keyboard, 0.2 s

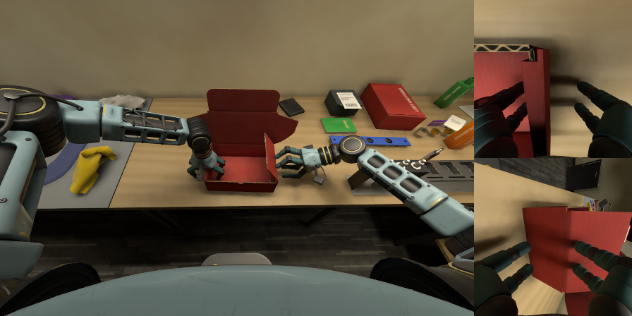R 148 514 307, -87 50 3, -50 -87 2, 57, tips 19 -37 119, 19 37 119, -19 36 119, -19 -37 119. L -110 571 316, -1 100 0, -100 -1 4, 68, tips 19 42 127, 19 -41 127, -19 -42 127, -19 42 127. Base. Head -1 56. Camera 584, 0 83 56, 100 0 0

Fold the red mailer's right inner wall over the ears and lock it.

R> a20 r1 l3 x1 L> z6
